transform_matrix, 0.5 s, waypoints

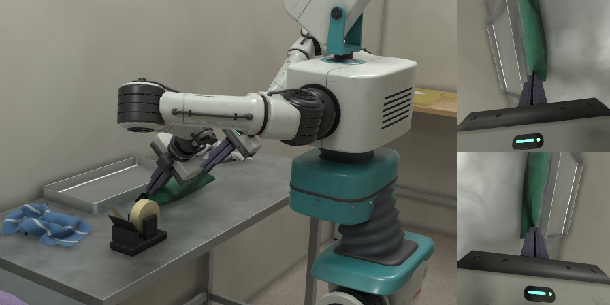R 491 -67 891, 64 18 -74, 75 1 66, 3. L 490 166 890, 64 -16 -75, -76 0 -65, 3. Base. Camera -536 1354 1446, 53 -80 -28, -82 -56 3
right matrix: -0.124 0.755 0.644 0.491 0.984 0.010 0.177 -0.067 0.127 0.656 -0.744 0.891; gripper: 0.003
left matrix: -0.104 -0.758 0.644 0.490 -0.986 -0.004 -0.165 0.166 0.127 -0.652 -0.747 0.890; gripper: 0.003
base: 0.000 0.000 0.000

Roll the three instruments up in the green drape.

right matrix: -0.138 0.667 0.732 0.527 0.984 0.007 0.180 -0.067 0.115 0.745 -0.657 0.890; gripper: 0.000
left matrix: -0.119 -0.672 0.731 0.526 -0.987 -0.004 -0.164 0.167 0.113 -0.741 -0.662 0.889; gripper: 0.006
